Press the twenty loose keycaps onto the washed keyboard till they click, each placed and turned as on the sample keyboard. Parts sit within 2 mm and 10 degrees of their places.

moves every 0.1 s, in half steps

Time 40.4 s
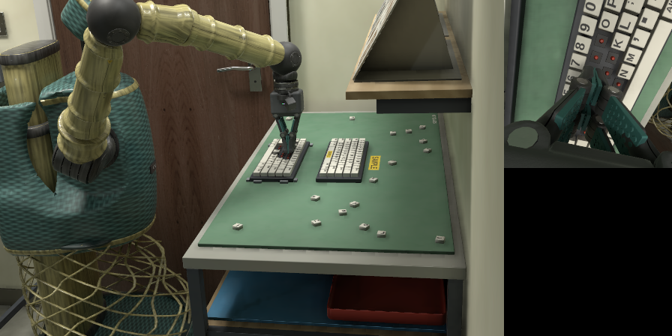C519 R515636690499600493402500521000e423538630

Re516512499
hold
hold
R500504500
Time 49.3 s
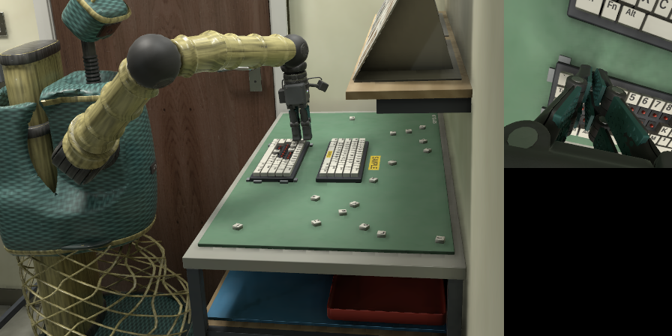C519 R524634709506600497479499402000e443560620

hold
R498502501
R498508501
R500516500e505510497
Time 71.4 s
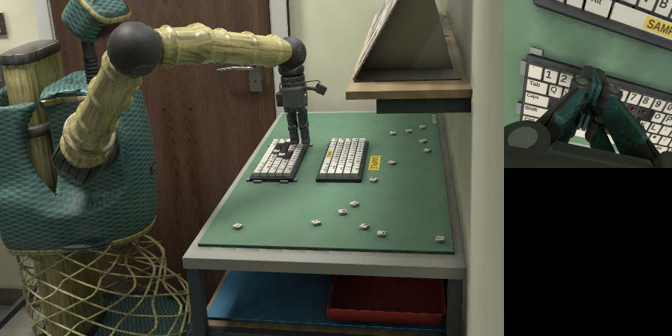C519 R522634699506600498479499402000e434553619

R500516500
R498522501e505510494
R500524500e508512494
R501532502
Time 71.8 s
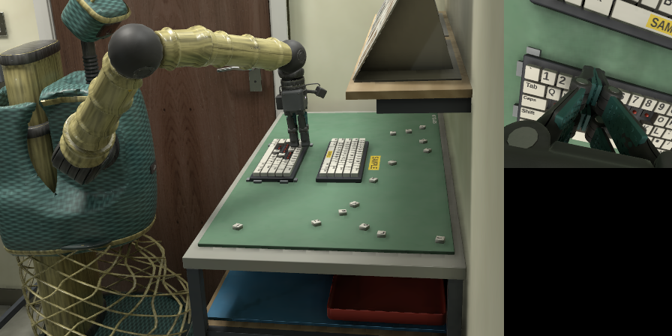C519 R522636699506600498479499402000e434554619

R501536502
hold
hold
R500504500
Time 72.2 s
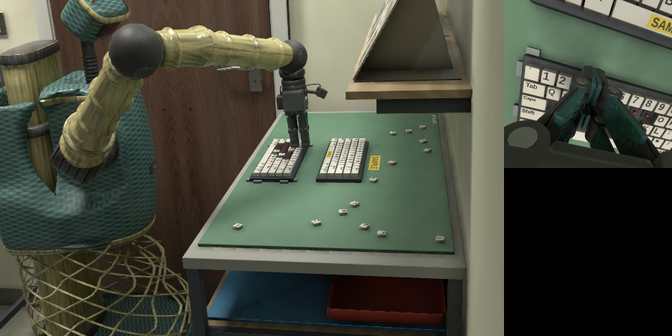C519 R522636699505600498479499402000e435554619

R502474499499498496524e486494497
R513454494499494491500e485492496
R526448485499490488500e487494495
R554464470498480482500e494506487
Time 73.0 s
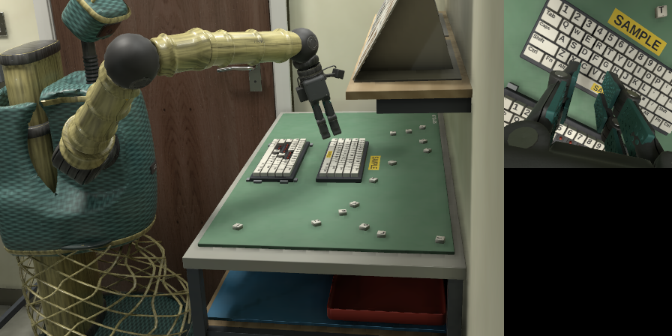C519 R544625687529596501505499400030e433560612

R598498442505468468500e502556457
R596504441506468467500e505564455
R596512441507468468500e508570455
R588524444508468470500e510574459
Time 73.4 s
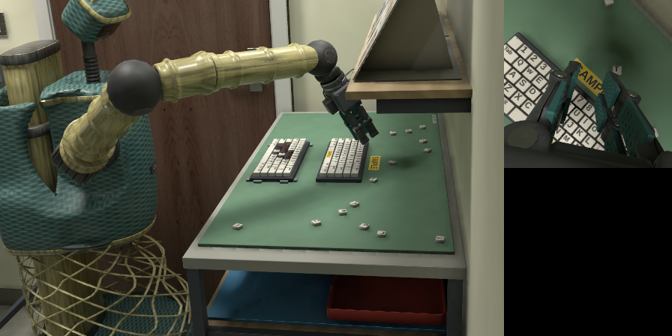C519 R565626674548587514529500404030e434573604

R578532451511472473500e510576462
R554528465508480480500
R531518481505488487500
R511506495
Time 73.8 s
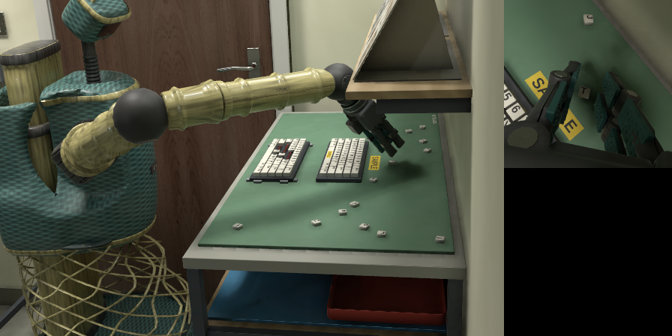C519 R577632667555579527544500410030e436585598

hold
hold
hold
R506506505
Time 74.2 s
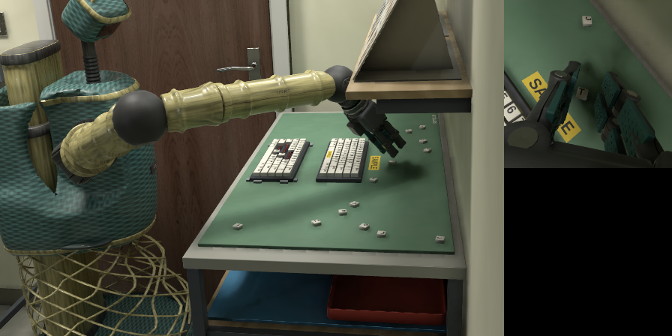C519 R577632666557578528545500410030e436585598

R513514508
R517522510
R513522508500502500500
R506516505
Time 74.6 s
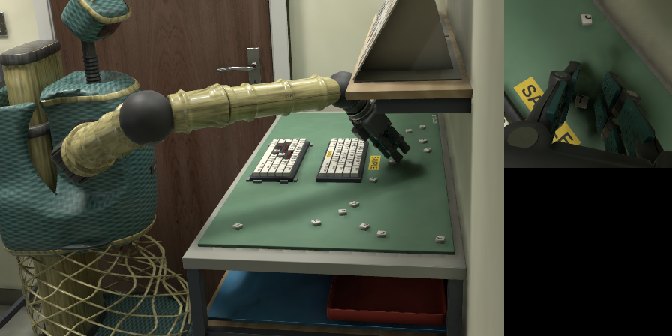C519 R580636668557578528544500410030e439586599

R501510504
hold
hold
R500498500500500500481
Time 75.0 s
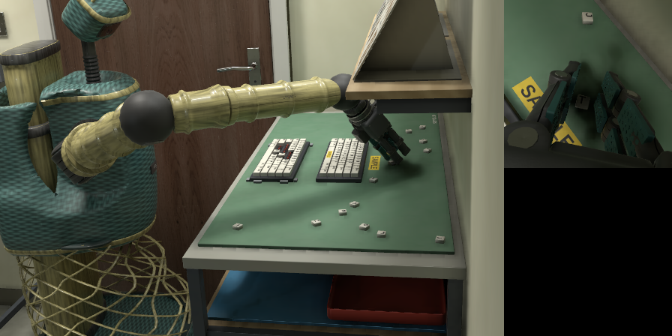C519 R580638668557578527544500410030e439586599

hold
hold
hold
hold
R498500501500500500494
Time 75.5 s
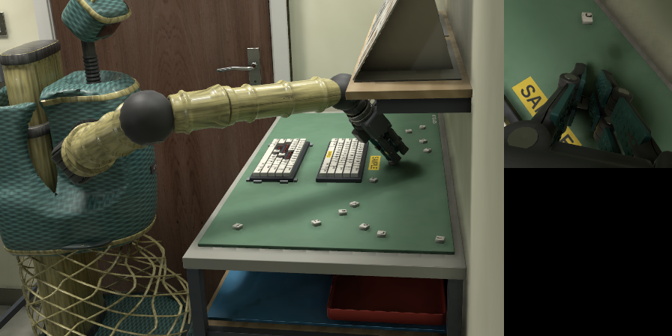C519 R580638668557578528544500410016e439586599

R500502500
R501502502
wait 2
R498486501
R493470505500502500500e493492500
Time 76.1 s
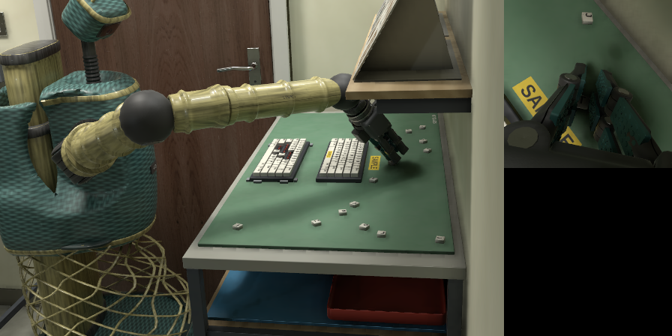C519 R580637668557578528544500410015e439586600

R472454512499510498500e479478498
R448450519499516498500
R424452528500522500500
R409462534499526503500
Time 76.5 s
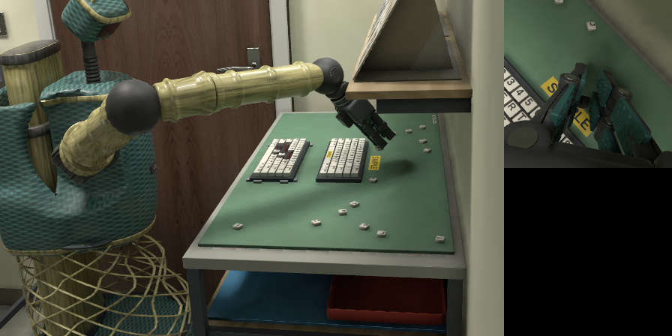C519 R570627671561577521533499406015e431578599

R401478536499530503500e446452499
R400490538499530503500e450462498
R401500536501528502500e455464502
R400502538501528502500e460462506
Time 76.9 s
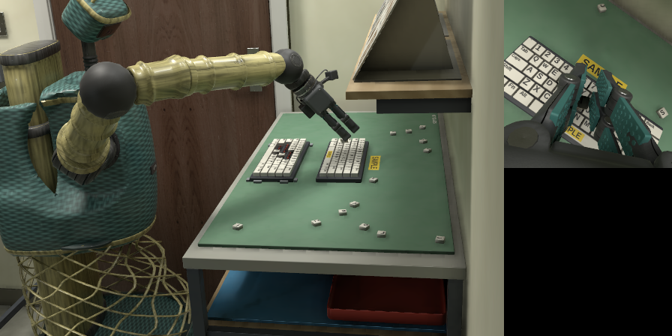C519 R549624679564577507512499401015e420569598

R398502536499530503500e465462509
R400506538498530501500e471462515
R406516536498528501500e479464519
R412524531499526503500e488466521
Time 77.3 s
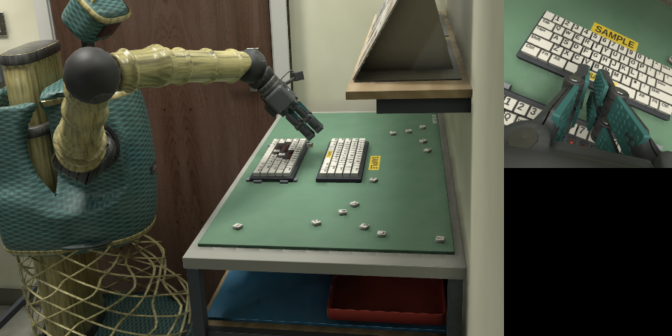C519 R528625687564576493490499400009e413561601

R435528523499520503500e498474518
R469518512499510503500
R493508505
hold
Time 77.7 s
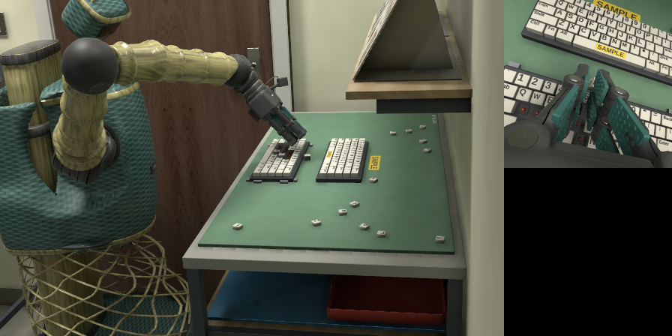C519 R519629690563577487481499402009e413558603

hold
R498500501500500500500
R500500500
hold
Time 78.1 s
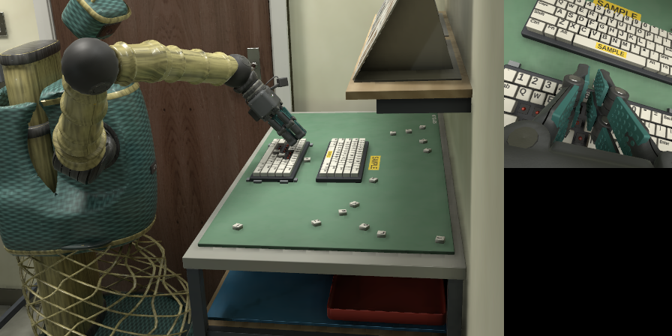C519 R519629690563577487481499402009e413558603

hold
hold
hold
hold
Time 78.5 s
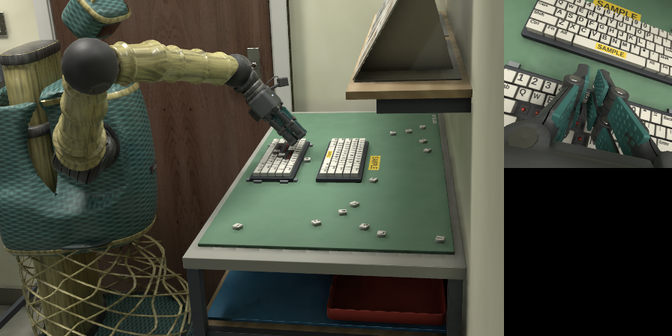C519 R519629690563577487481499402009e413558603

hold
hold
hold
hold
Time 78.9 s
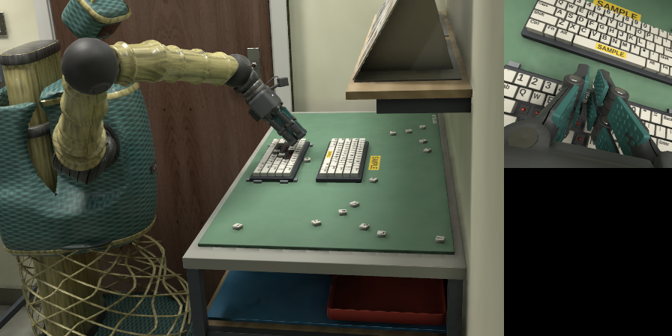C519 R519629690563577487481499402009e413558603

R498494501500500500520
R498490501
R501486502
R501486502
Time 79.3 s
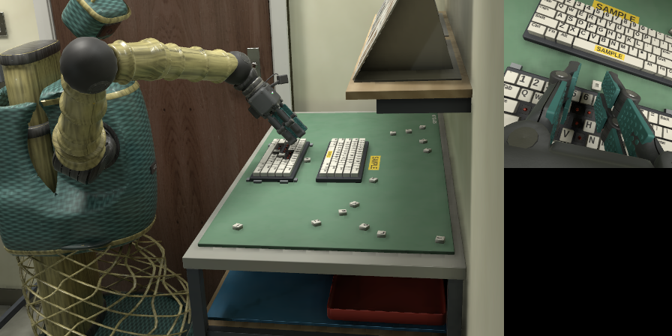C519 R519627690563577487481499402030e412557603

R500490500
hold
hold
hold
R507502495500498500500
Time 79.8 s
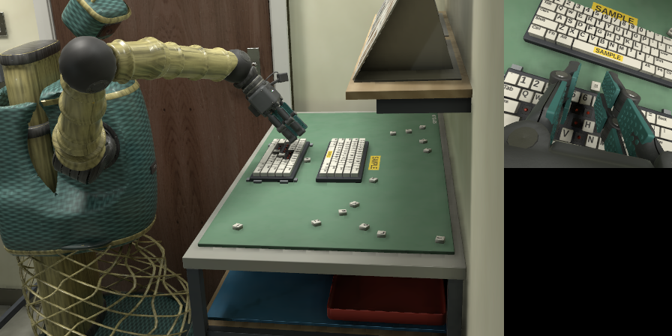C519 R519626690563577487481499402029e412557603

R516506489500496500500
R529518478500494500500
R537528472500492500500
R535534476500494500500e515530483
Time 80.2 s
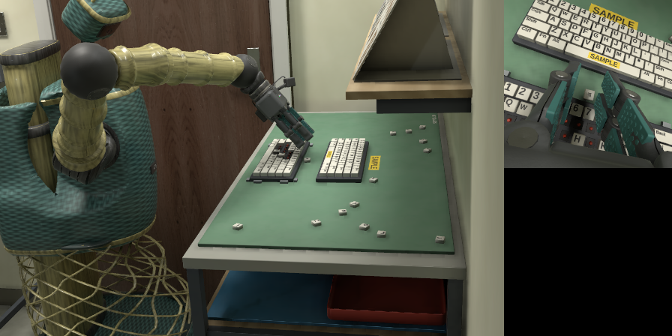C519 R524628686563577490485499401029e413561601

R523538484500496500500
R512530492
R503522498
R500514500
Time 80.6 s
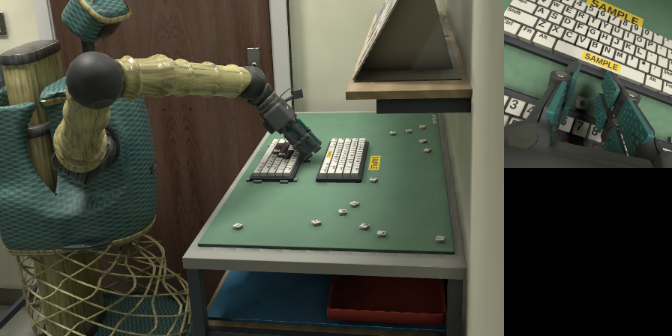C519 R528636683563577491487499401029e415564599

R498508501
R498504501
hold
hold
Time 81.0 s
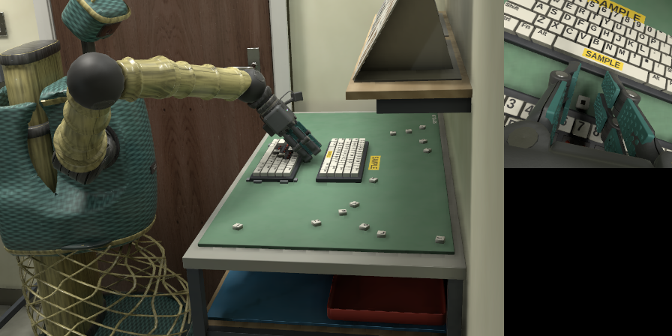C519 R528637683563577491487499401029e416565599

R498498501500500500481
hold
R501500502
hold
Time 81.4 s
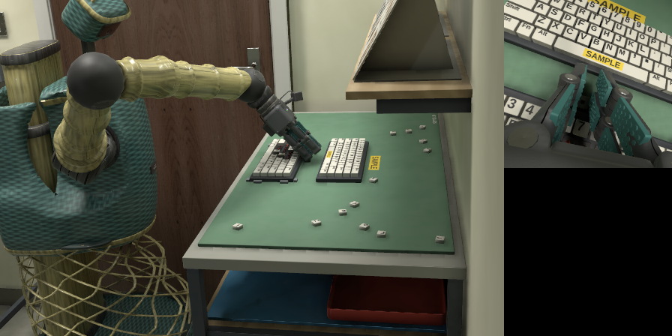C519 R528637683563577491487499401016e415565599

hold
R500500500500500500494
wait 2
R500492500
R498484501
R498474501
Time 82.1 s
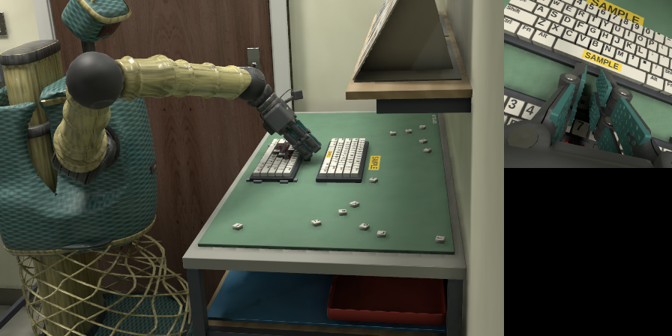C519 R528636683563577491487499401015e415564599

R501468504
R502468518
R502476535e516480523
R505484567e539468543
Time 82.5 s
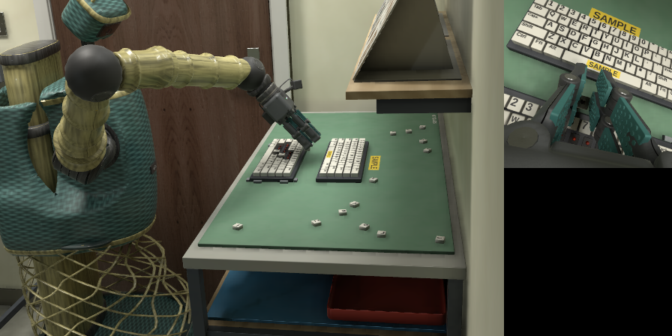C519 R528630687563577491487499401015e415560602

R508492596e557454568
R509494615e566446586
R508496621e567452590
R510500620e567456594
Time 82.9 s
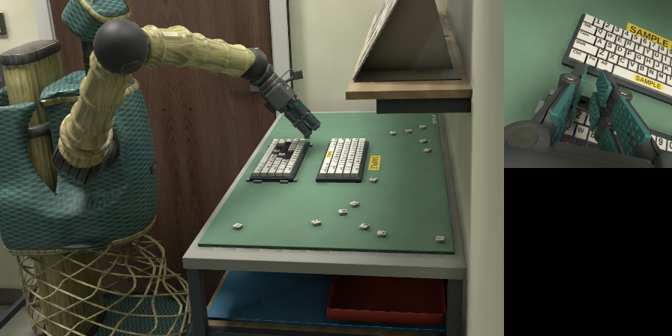C519 R530628710563577490487499401015e429550619

R510504620e564464597
R508510618e563470598
R507520612e560480595
R506528590e553490580
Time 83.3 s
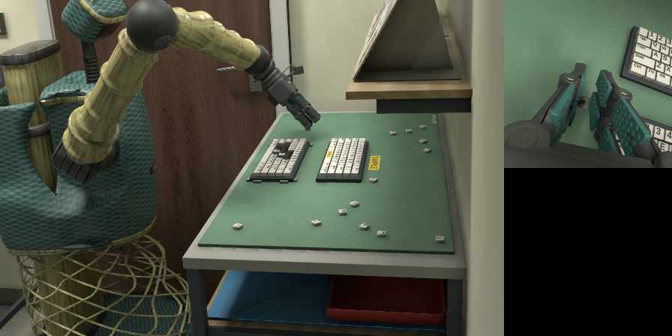C519 R532631735563577490487499401015e443543641

R505530567e541498559
R502524538e527502532
R500520514
R499514503
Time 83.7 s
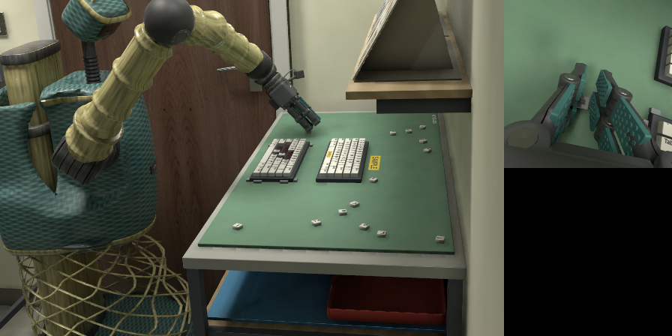C519 R533636744563577491487499401015e450543650

R500508500
hold
hold
R499500498500500500510
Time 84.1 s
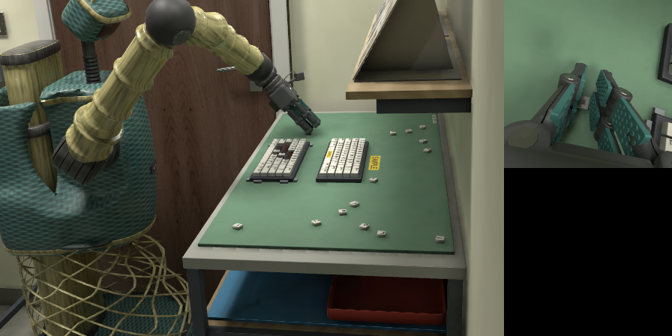C519 R533637744563577491487499401015e450543650

R499500498499500498500
R494500499498500487500
R491500501496500473500
R489498502496500466500e495486521
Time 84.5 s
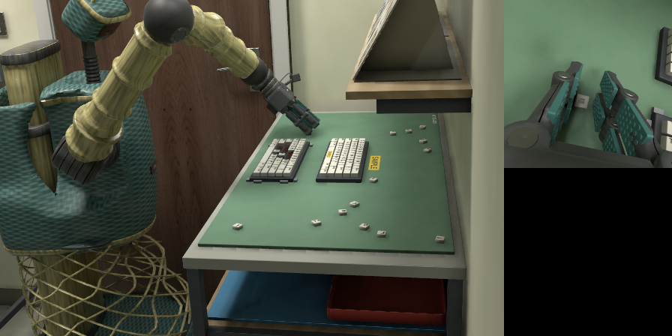C519 R532637744571570490487499401026e449541652

R491498501495500465500e500490522
R491500501496500469500
R492500503497500475500
R496500501498500487500
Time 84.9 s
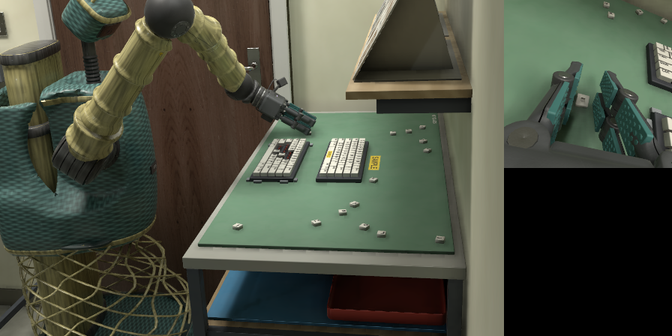C519 R530637745585552489487499401026e450539657

hold
hold
R499500503500500500500
hold
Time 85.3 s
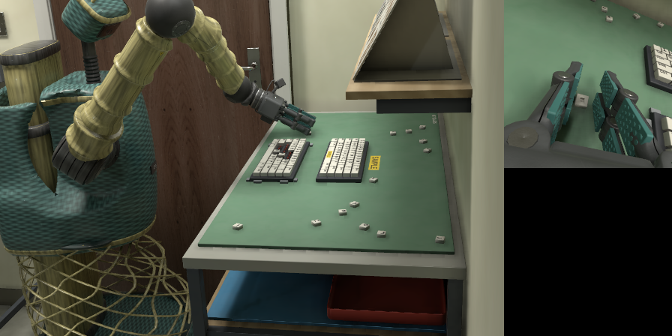C519 R530637744586550488487499401026e450539657

hold
R498500501500500500485
hold
hold
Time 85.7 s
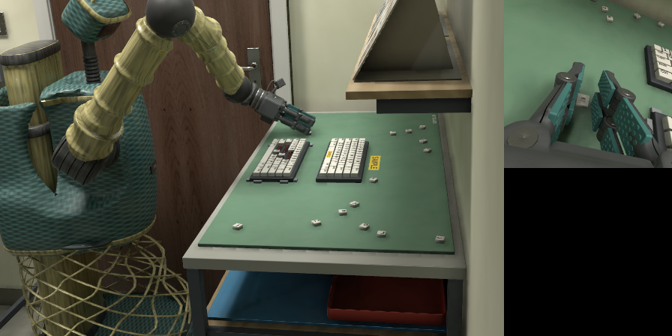C519 R530637745586550488487499401016e450539657

hold
hold
R501498502499500503494
R501496502500500507500
R504492499502500518500
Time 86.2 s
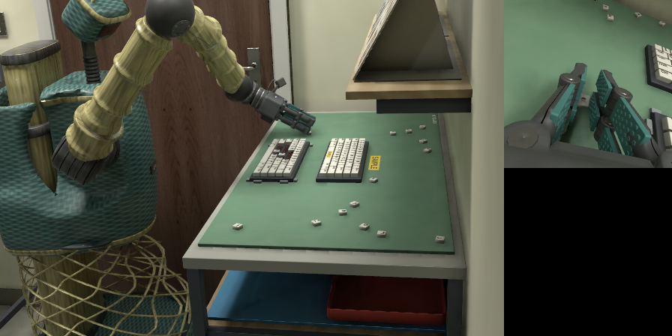C519 R530637745585551488487498401016e449539657

R509488499504500531500
R513488498506500547500e493510466
R516492499508500560500e511526463
R516500499508500568500e532544466
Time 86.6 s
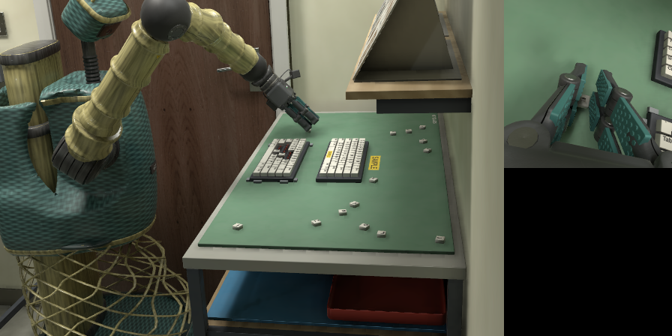C519 R533635744563577491487498401015e449541651

R516504499509500569500e551558475
R516510499509500569500e564568487
R516514499509500569500e570572500
R512516499507500563500e568568511
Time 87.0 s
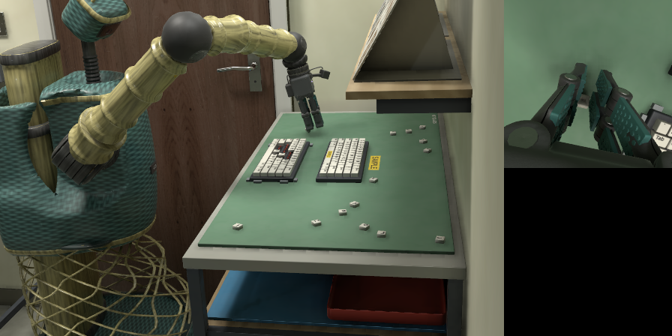C519 R536636744517599497488499401015e461555648

R509518499506500554500e560560517
R504516499504500541500e544546518
R503512501502500528500e529532514
R501506502500500514500e517518508
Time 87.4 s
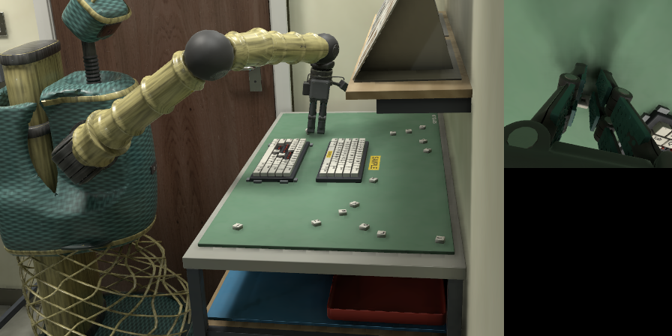C519 R537639744486599501488499401015e471565651

R500504500
hold
R500502500500500500500
hold
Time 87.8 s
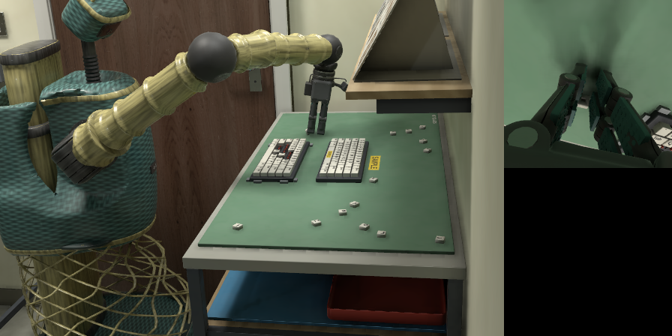C519 R537640744482598501488499401015e472566651

hold
R500502500500500500514
hold
hold
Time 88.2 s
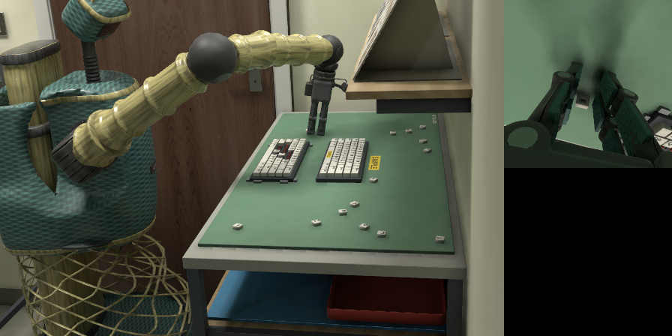C519 R537640744481598501488499401030e472566651

hold
R500496500498500494500
R498492501498500482500
R494488502497500468500
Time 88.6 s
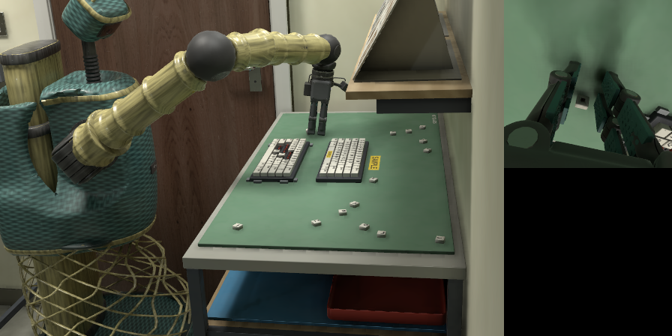C519 R538640744485599501488499401030e470564651

R493486500495500450500e449448482
R491486501491500438500e434434485
R488486501491500431500e426424495
R485488503491500426500e425420508
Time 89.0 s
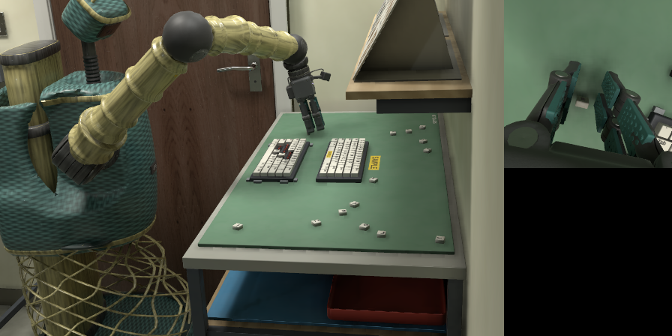C519 R536637744530595494487498401030e457550648

R484492501492500428500e432426525
R485498503493498434500e449440535
R488500504494498446500e471458535
R489502502497500463500
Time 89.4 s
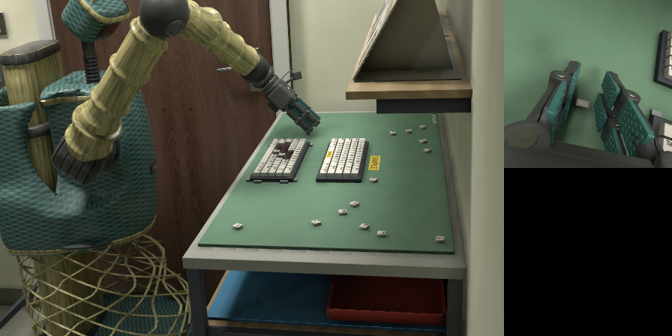C519 R533636744571570490488499401030e447538655

R496502501498500482500
hold
hold
hold
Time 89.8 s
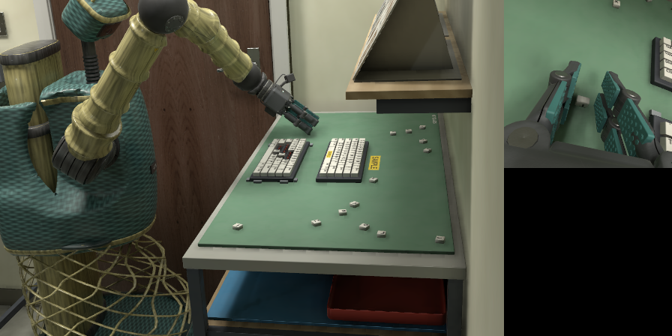C519 R532636744576564490488498401030e446536657

hold
hold
hold
hold
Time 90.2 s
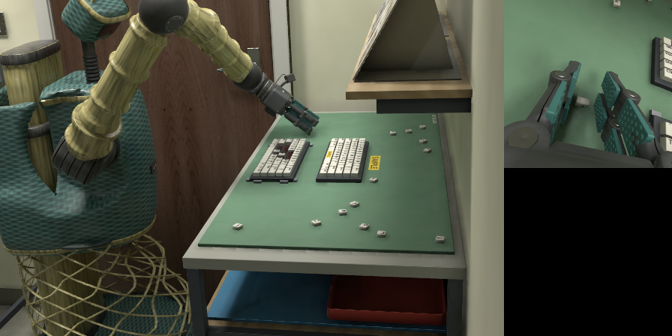C519 R532636744576564490488498401030e446537657

R498500501500500500481
R498500501501500502500
R501496502501500504500
R504494499501500509500
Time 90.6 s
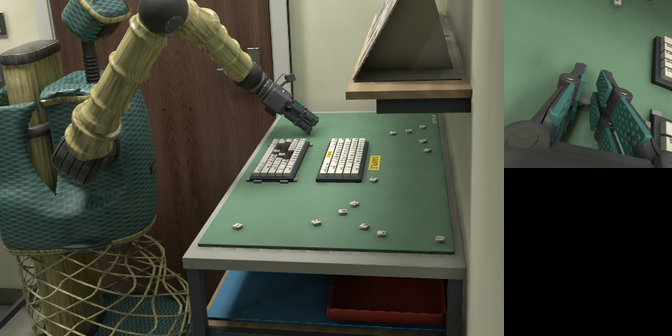C519 R532636744575565490488499401016e446537656

R506494498503502525500
R511496498505502545494e512522475
R514498500506500559500e535544466
R516504499509500566500e554562470
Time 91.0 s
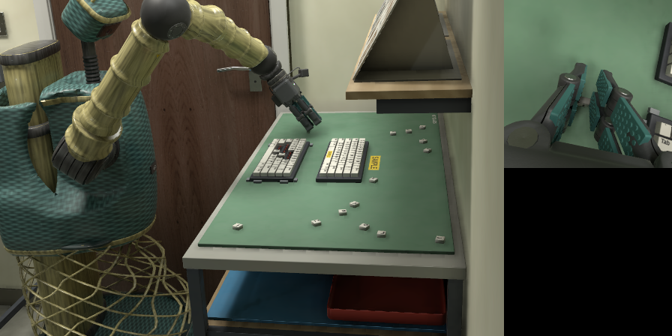C519 R534635744553585491487498401016e449541652

R516510499509500569500e568572482
R514514500509498569500e575576497
R513518501509498562500e571570507
R508518502506500551500e558558514
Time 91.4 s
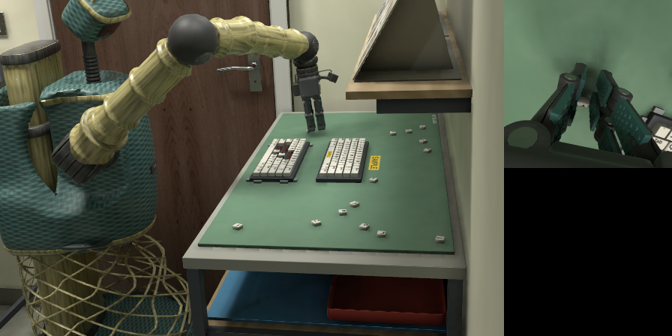C519 R537638744506600499488499401016e464556650

R504514499503500532500e539540514
R502510499500500517500e520522508
R500504500500500507500
hold
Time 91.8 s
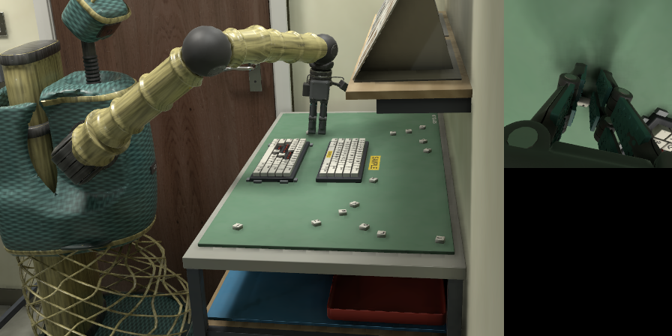C519 R538640744489599500488499401016e469562652

hold
hold
R498500501500500500514
hold
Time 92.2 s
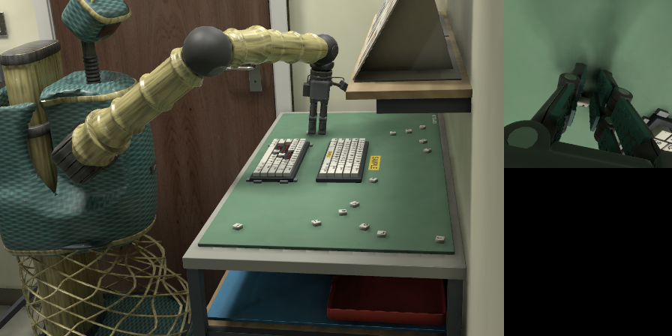C519 R538640744489599500488499401016e469562652

hold
hold
R500492500
R500480500
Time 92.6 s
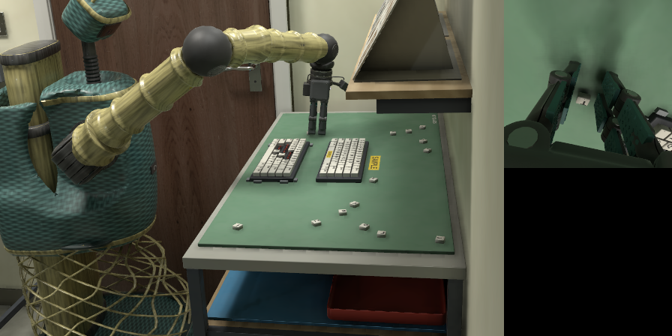C519 R538639744489599500488499401030e469562652

R499472503499494498500
R499472506499480498500
R500474510501460497500e506506501
R497476514501434494500e512516499
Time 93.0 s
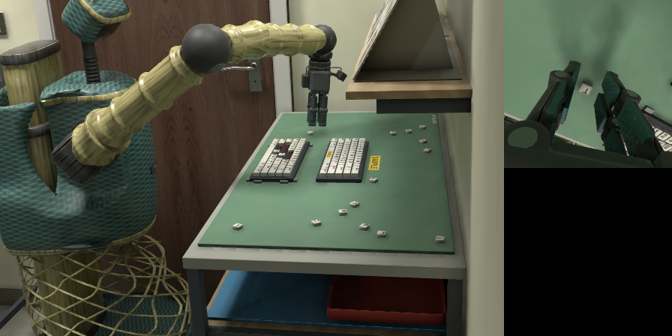C519 R538634745490599499504499400030e469561653

R493482515501414494500e512518496
R490490517501408494500e513522494
R489494512504406495500e513526486
R488498508505406497500e512530479
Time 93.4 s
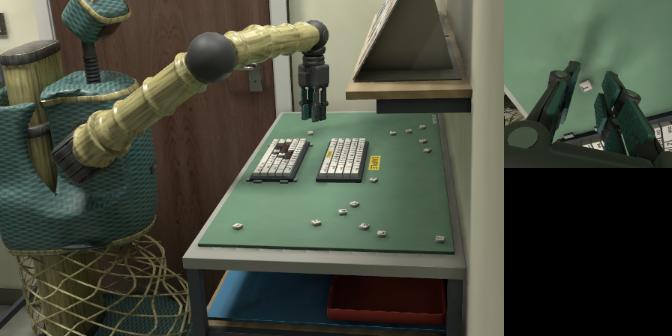C519 R536631748496600496565500424030e472566651

R486502505505410497500e510532476
R486510505505416497500e512538475
R489514502503430498500e510534479
R494512499503452501500
